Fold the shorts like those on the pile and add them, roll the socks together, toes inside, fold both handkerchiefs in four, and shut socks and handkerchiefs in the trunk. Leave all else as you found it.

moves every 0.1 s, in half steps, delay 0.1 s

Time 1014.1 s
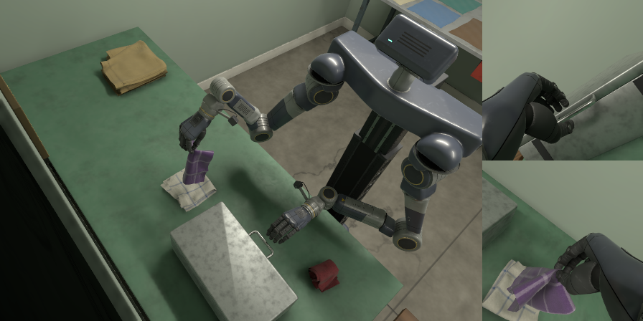C553 R478740440494600496423493437000t514547622i522557626m504556624r487552622l473554610e540752480 L550770376438564455552577538021t515472624i521435625m504435625r487434622l473432609e668762377

hold
hold
hold
hold
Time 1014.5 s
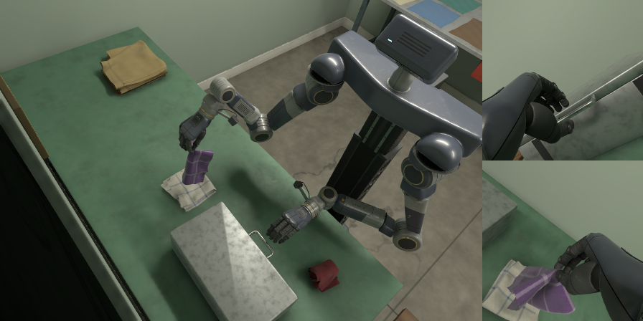C553 R478740440494600496423493437000t514547622i522557626m504556624r487552622l473554610e540752480 L550770376438564455552577538021t515472624i521435625m504435625r487434622l473432609e668762377

hold
hold
L500500500
L494502501
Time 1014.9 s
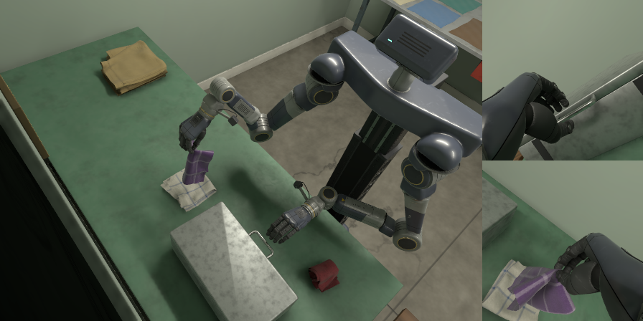C553 R478740440494600496423493437000t514547622i522557626m504556624r487552622l473554610e540752480 L550770376438564455552577538021t515472624i521435625m504435625r487434622l473432609e668762377

L492502501
L493502502
L493504502e489502504
L493504499e487502503
